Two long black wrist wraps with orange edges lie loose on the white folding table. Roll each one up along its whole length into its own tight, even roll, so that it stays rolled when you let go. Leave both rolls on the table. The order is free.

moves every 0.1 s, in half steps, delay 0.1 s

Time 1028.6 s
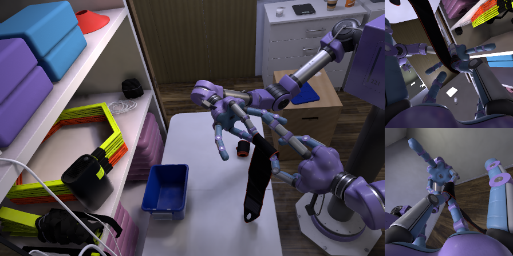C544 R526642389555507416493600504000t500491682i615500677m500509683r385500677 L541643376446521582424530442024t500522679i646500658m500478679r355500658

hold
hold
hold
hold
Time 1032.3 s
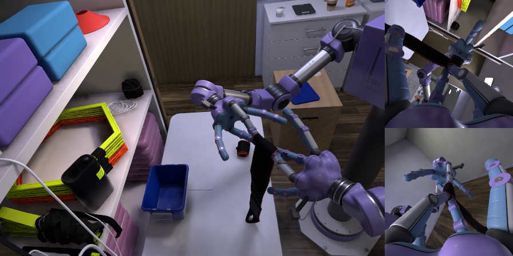C544 R526642389555507416493600504000t500491682i615500677m500509683r385500677 L540645374446521582417467454000t500509683i627500671m500490684r373500671

Lr508500504
Lr506500503
Li497500501
hold
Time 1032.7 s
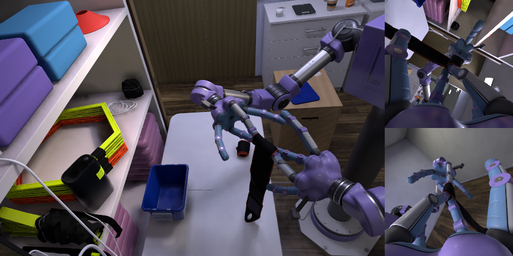C544 R526642389555507416493600504000t500491682i615500677m500509683r385500677 L540645374446521582417467454000t500509683i619500676m500490684r382500676

Li497500501r501500500
hold
hold
hold
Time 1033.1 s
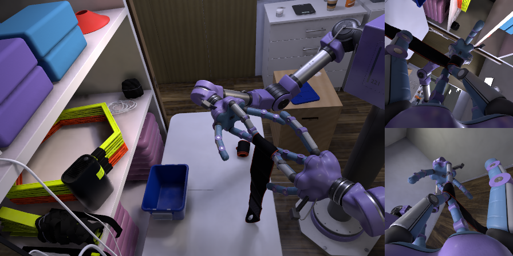C544 R526642389555507416493600504000t500491682i615500677m500509683r385500677 L540645374446521582417467454000t500509683i616500677m500490684r385500677

Rt500512493i501500499m500482491r499500499
Rt500506495i509500495m500489494r491500495
Rt500494498i522500487m500504498r483500491
Rt500488499i522500486m500514499r477500486
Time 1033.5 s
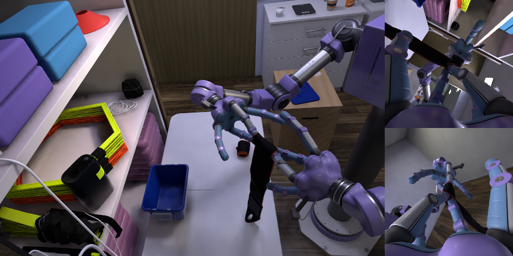C544 R526642389555507416493600504000t500490682i617500676m500508683r383500676 L540645374446521582417467454000t500509683i615500677m500490684r385500677

Rt500485500i516500489m500517496r480500487
Rt500489499i512500491m500523499r485500489
Rt500494498i507500495m500515496
Ri506500496r496500497
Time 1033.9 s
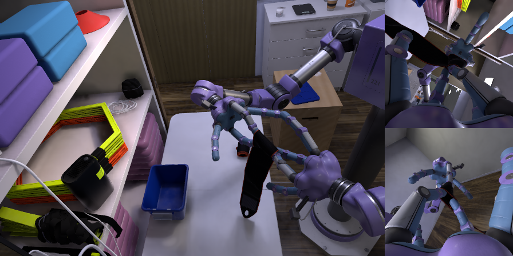C544 R526642389555507416493600504020t500478680i638500663m500517679r360500663 L540645374446521582417467454000t500509683i615500677m500490684r385500677

Rt500500499m500502498
R500502500t500505499i498500502m500493500r501500501
R498502502t500508498i494500505m500487498r505500505
R494502506i491500507r509500508
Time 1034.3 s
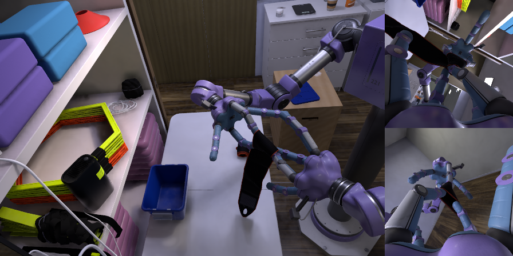C544 R526642389555507416493600504030t500477677i644500659m500527676r355500659 L540645374446521582418467454000t500509683i615500677m500490684r385500677

R491502513i491500507m500492498r509500507
R489504517i492500506r508500506
R486504521i492500505r508500506
R484504525t500501500i492500505m500499500r508500505
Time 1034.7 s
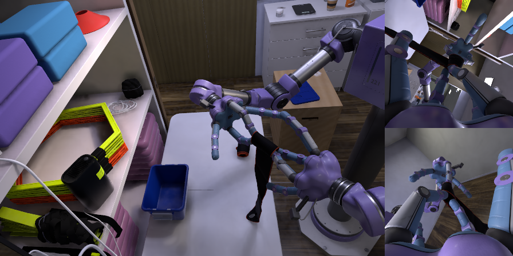C544 R525643391555507416493600504012t500484675i635500667m500515674r365500667 L540645374446521582417467454000t500509683i615500677m500490684r385500677

R484502525498500504500i492500505r507500504
R491502517490498521500i492500505m500499500r503500502
R497502508477496544500t500494503i519500486m500508504r481500486
R500500504465492569500m500507505
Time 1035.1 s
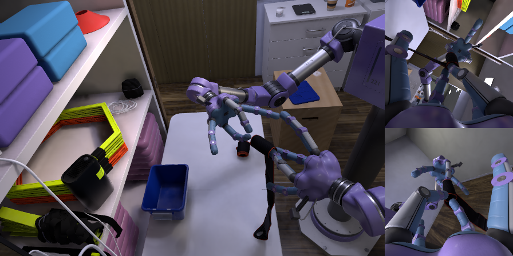C544 R522644396554508416487599501010t500485675i625500673m500514674r373500672 L540645374446521582417467454000t500509683i615500677m500490684r385500677

R500500504457488586500t500495503
R500500506453486592500
R502502506453484592500
R502502506453484590500
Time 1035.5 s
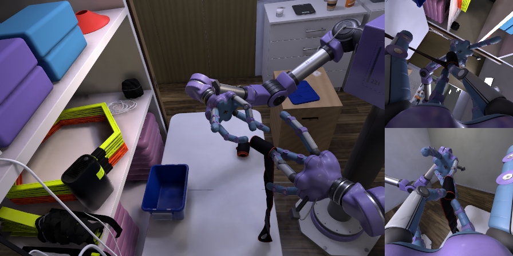C544 R522644397554515417437572471023t500478679i646500658m500521679r355500658 L540645374446521582417467454000t500509683i615500677m500490684r385500677

R500502504453482586500
R500504504450480582500
R502502504450480580500
R502502504450480578500
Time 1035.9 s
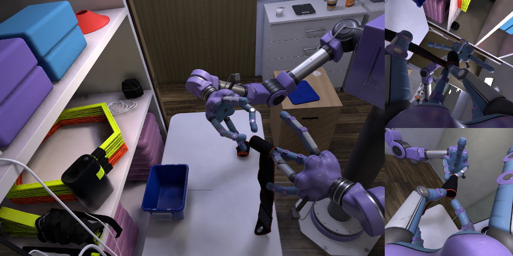C544 R522645398553520418415515449024t500478679i646500658m500521679r354500658 L540645374446521582417467454000t500509683i615500677m500490684r385500677

R502502504450480578500
R502504504448480578500
R502504504448480578500
R502502504450480576500
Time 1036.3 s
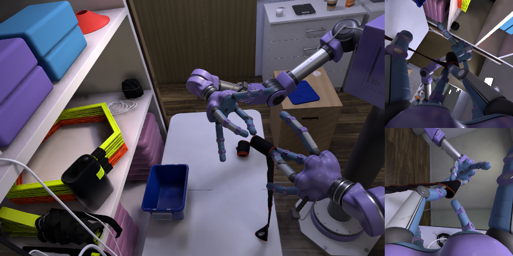C544 R523645399553521418440441446024t500478679i646500658m500521679r354500658 L540645374446521582417467454000t500509683i615500677m500490684r385500677

R502502502450480576500
R502504502448480578500
R502504502448482578500
R502502502450482578500
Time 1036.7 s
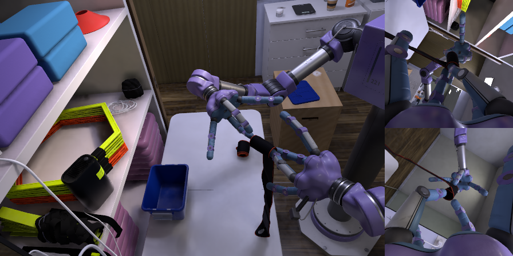C544 R523646400554520418493404472024t500478679i646500658m500521679r354500658 L540645374446521582417467454000t500509683i615500677m500490684r385500677

R504502502450480578500
R504502502448480578500
R504502502448480578500
R504502502450480578500
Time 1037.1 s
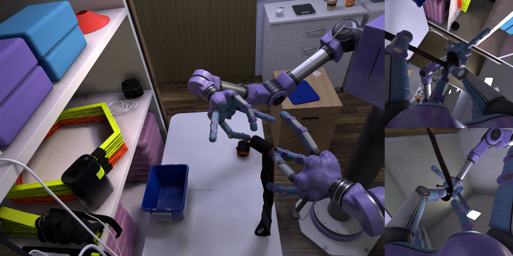C544 R524647400554520418550414511024t500478679i646500658m500521679r354500658 L540645374446521582417467454000t500509683i615500677m500490684r385500677

R504504500450480576500
R504504500448482576500
R504504500448482578500
R504502502452482574500
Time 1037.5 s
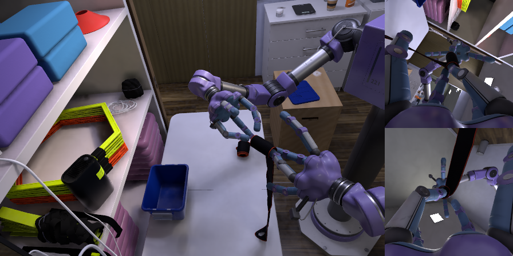C544 R525647400554520418582464545024t500478679i646500658m500521679r354500658 L540645374446521582417467454000t500509683i615500677m500490684r385500677

R502502500461484559500
R502502500471490542500
R502500500486496521500
hold
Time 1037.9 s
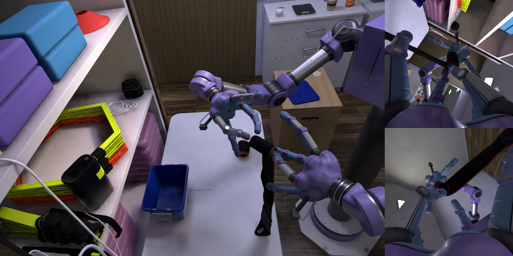C544 R525648400553520418580517557024t500478679i646500658m500521679r354500658 L540645374446521582417467454000t500509683i615500677m500490684r385500677

hold
hold
hold
hold
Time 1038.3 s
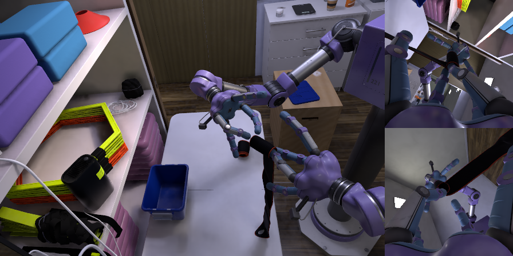C544 R525648400553520418580520557024t500478679i646500658m500521679r354500658 L540645374446521582417467454000t500509683i615500677m500490684r385500677

hold
hold
hold
hold
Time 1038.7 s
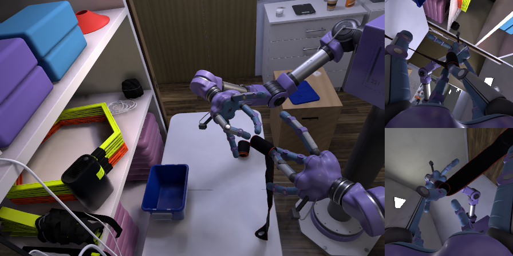C544 R525648400553520418580520557024t500478679i646500658m500521679r354500658 L540645374446521582417467454000t500509683i615500677m500490684r385500677

hold
hold
hold
hold
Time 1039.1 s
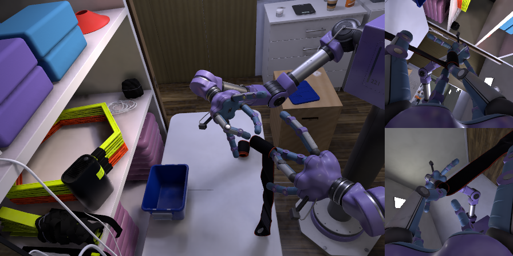C544 R525648400553520418580520557024t500478679i646500658m500521679r354500658 L540645374446521582417467454000t500509683i615500677m500490684r385500677

hold
hold
hold
hold
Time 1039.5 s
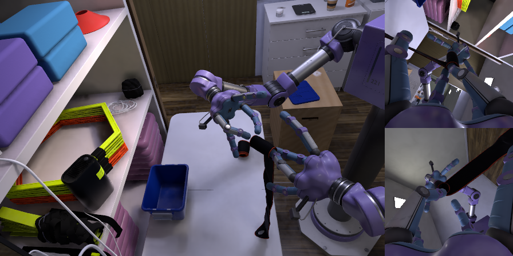C544 R525648400553520418580520557024t500478679i646500658m500521679r354500658 L540645374446521582417467454000t500509683i615500677m500490684r385500677

hold
hold
hold
hold
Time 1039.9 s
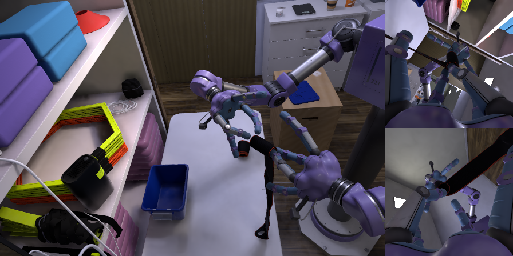C544 R525648400553520418580520557024t500478679i646500658m500521679r354500658 L540645374446521582417467454000t500509683i615500677m500490684r385500677

hold
hold
hold
hold
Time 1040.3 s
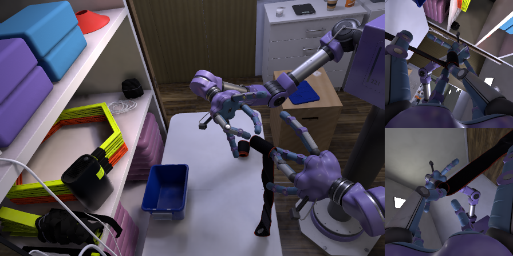C544 R525648400553520418580520557024t500478679i646500658m500521679r354500658 L540645374446521582417467454000t500509683i615500677m500490684r385500677

hold
hold
hold
hold
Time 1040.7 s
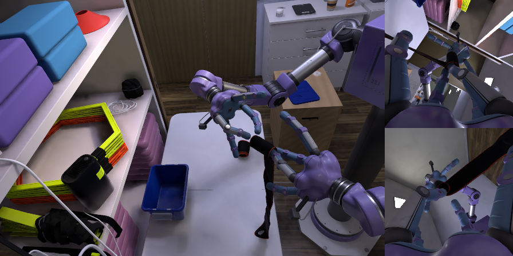C544 R525648400553520418580520557024t500478679i646500658m500521679r354500658 L540645374446521582417467454000t500509683i615500677m500490684r385500677

hold
R507510491500498504500t500497500m500503500
R517518483499498508500
R520514476 L500500498
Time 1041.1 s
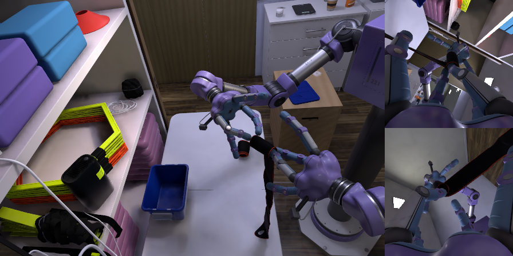C544 R526649399553522418579522557026t500477679i646500658m500522679r354500658 L540645374446521582417467454000t500509683i615500677m500490684r385500677

R520502476500500502500
R516496479
R515496481
R511496485
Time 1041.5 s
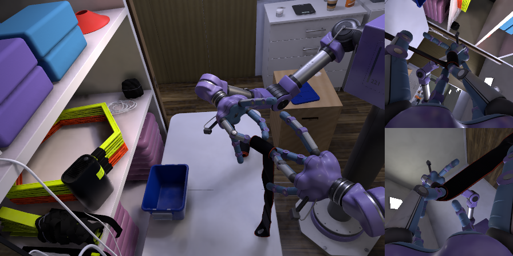C544 R530650394553522418579523557029t500475679i646500658m500524679r354500658 L540645374446521582417467454000t500509683i615500677m500490684r385500677

R507496489
R504496496498498504500
R502494500494498506500
R500492500495498508500
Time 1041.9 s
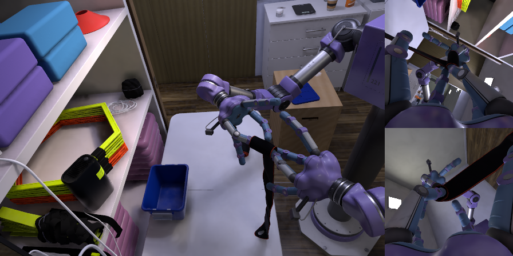C544 R532649392553522418578525558029t500475679i646500658m500524679r354500658 L540645374446521582417467454000t500509683i615500677m500490684r385500677

R500492502495498510500
R502494500495498508500
R502496500496498504500
R500498500498498502500
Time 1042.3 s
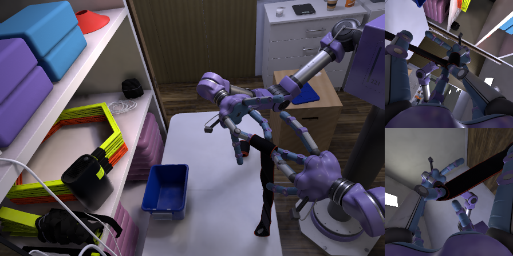C544 R532647393553522418575532558029t500475679i646500658m500524679r354500658 L540645374446521582417467454000t500509683i615500677m500490684r385500677

hold
hold
hold
hold
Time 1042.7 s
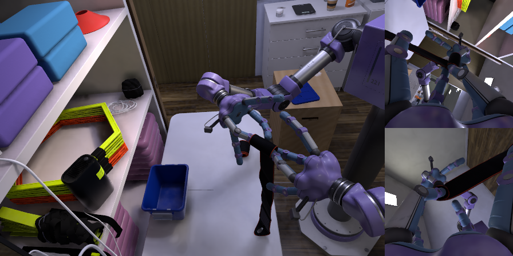C544 R532647393553522419574533558029t500475679i646500658m500524679r354500658 L540645374446521582417467454000t500509683i615500677m500490684r385500677

hold
hold
hold
hold
